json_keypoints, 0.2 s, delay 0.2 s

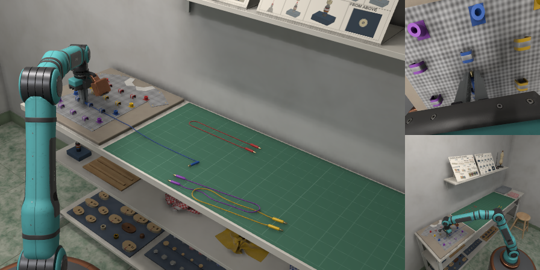R 552 638 35, 0 0 -100, 98 21 0, 9. Base. Camera -240 -1155 1054, 54 65 -53, 78 -62 4
{"arm": {"points": [551.8, 638.0, 154.9, 537.9, 634.7, 34.8, 566.0, 640.7, 34.9]}, "base": [0.0, 0.0, 0.000]}

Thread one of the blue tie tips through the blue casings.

{"arm": {"points": [547.4, 658.0, 154.7, 528.4, 654.4, 34.7, 566.2, 662.5, 34.7]}, "base": [0.0, -0.2, 0.000]}
